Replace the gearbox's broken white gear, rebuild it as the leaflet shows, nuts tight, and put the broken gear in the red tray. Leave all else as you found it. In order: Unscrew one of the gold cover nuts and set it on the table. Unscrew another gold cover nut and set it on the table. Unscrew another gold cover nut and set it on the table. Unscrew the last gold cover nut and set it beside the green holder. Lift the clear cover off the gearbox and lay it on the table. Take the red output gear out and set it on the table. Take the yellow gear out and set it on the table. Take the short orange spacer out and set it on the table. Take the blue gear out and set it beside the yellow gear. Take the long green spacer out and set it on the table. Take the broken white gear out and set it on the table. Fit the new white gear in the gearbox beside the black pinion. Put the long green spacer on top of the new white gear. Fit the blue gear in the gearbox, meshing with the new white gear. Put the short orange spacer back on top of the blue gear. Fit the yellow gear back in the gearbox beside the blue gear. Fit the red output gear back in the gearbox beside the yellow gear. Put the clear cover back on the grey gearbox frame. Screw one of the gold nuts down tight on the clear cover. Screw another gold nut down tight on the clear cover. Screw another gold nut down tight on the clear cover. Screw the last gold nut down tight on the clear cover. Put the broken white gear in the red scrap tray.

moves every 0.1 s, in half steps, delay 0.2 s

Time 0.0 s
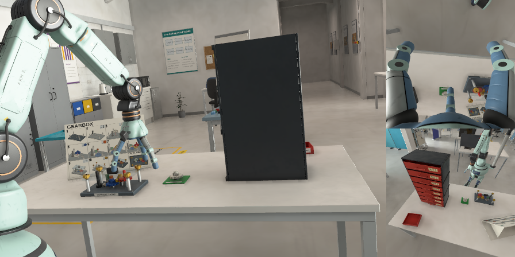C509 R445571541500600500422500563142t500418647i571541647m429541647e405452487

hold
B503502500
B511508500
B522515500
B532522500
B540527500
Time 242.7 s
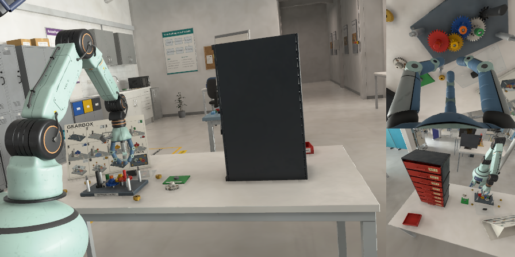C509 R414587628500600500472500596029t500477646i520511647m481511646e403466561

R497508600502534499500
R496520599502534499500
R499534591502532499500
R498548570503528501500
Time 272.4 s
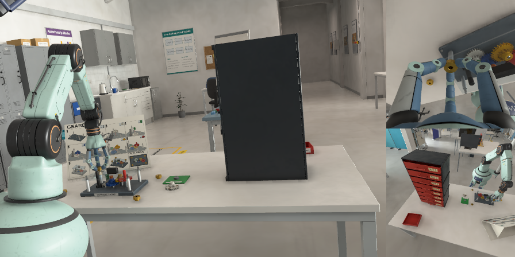C509 R381594640499600500536500407022t500481646i516509646m483509645e389476573

Rt500501500i499500500m501500500
Rt500498500i502501500m498501500
Rt500496500i503502500m496502500
Rt500496500i503502500
Rt500497500i502502500
Rt500498500i503502500m498501500
Rt500498500i503502500m498502501
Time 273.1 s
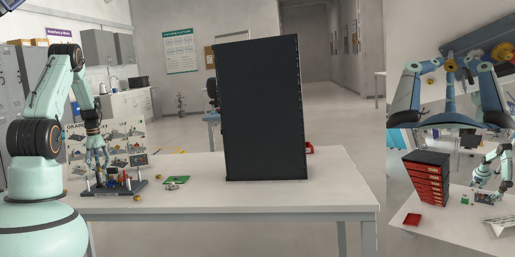C509 R381594640499600500536500407029t500477646i519511646m480511645e389476573

R500502500500472500500m498502501
R500500500500426500500t500498501i502501501
R500500500500394500500
R500500500500386500500m499501500
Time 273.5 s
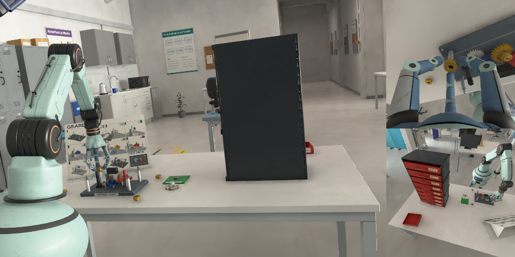C509 R381594640499600500544500410035t500474646i522513646m478512646e389476573

R500500500500384500500
R500500500500382500500
R500500500500382500500
R501500502500382500500
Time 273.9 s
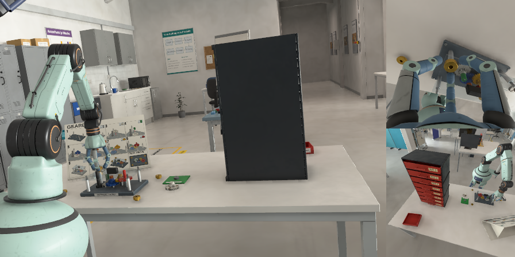C509 R381594640500600500596500473038t500473647i523514647m477513646e388476573

R501500502500384500500
R500500500500384500500
R500500500498384501500
R500500500498384501500
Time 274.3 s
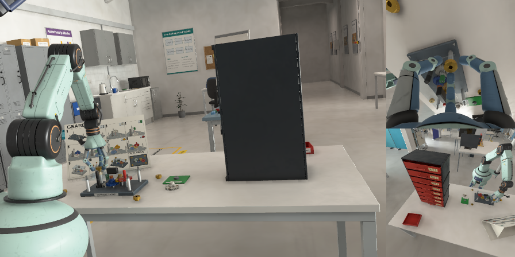C509 R381594640500600500574500567038t500473647i523514647m477514646e388476573

R500500500500384500500
R500500500501384502500
R500500500500384500500
R500500500500382500500
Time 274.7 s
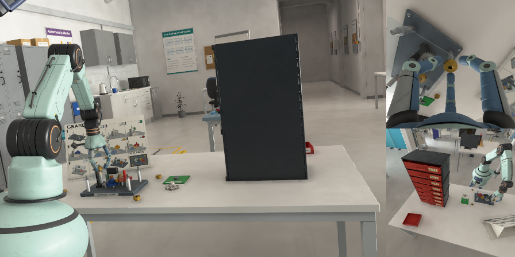C509 R381594640500600500506500600038t500473647i523514647m477514646e388476573

R500500500500382500500
R500500500500384500500
R500500500500384500500
R500500500500384500500
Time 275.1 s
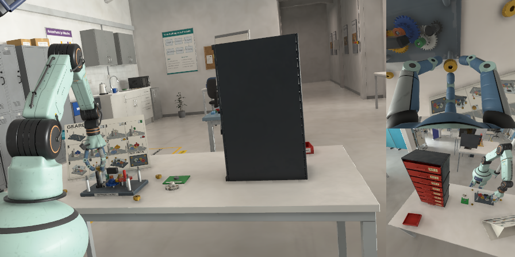C509 R381594640500600500425499567038t500473647i523514647m477514646e388476573

R500500500500384500500
R500500500500384500500
R500500500500384500500
R500500500500384500500
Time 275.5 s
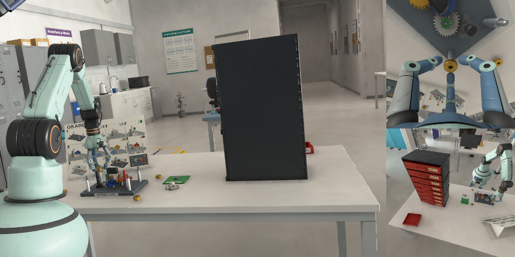C509 R381594640499600500401499484038t500473647i523514647m477514646e389476573

R500500500500384500500
R500500500500384500500
R500500500500410500500
R500500500500458500500
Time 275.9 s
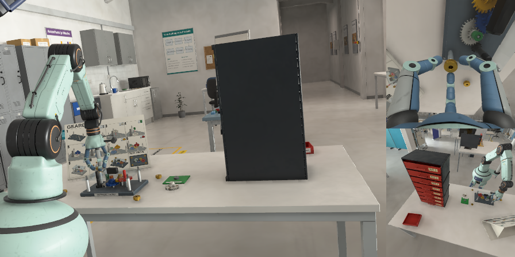C509 R381594640500600500460500408038t500473647i523514647m477514646e388476573

R500500500500490500500
hold
hold
Rt500506500i495497500m504498501
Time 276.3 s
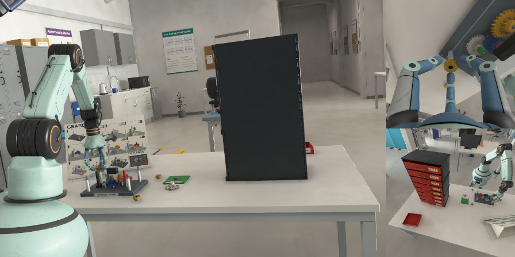C509 R381594640500600500489500401038t500473647i523514647m477514646e388476573

hold
Rt500506500i495497500m504497500
Rt500501499i498499499m502499499
Rt500505498i493496497m507496497
Rt500502500i498499500m503498500
